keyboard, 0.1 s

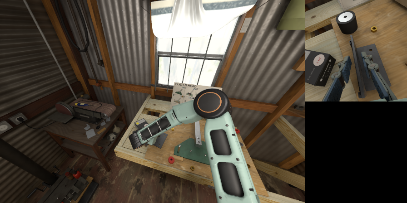R 27 621 468, 36 68 65, 88 -1 -48, 30. Base. Camera 689, 0 58 81, 100 0 0

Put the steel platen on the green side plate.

> x30
